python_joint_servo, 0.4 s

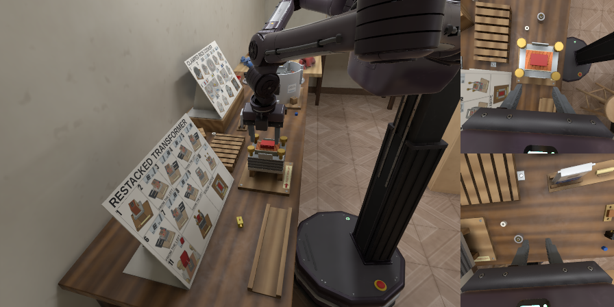R joints 105 57 -126 122 -66 -5 -12, 374 -238 141, 0 0 -100, -27 -96 0, 34. L joints 107 42 -115 112 -61 15 -125, 430 104 213, -7 -25 -97, -96 27 0, 62. Torso joints 788. Base. Camera 514 775 629, 3 -82 -57, -100 0 -6
right.servo_j([1.830, 0.991, -2.192, 2.135, -1.150, -0.088, -0.218])
right.gripper.move(0.034)
left.servo_j([1.861, 0.729, -1.999, 1.950, -1.058, 0.270, -2.180])
left.gripper.move(0.062)
torso.move(0.788)
base.move(0.000, 0.000, 0.000)

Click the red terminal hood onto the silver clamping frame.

right.servo_j([1.830, 0.991, -2.193, 2.134, -1.150, -0.088, -0.219])
left.servo_j([1.917, 0.849, -2.032, 1.913, -1.120, 0.334, -2.337])
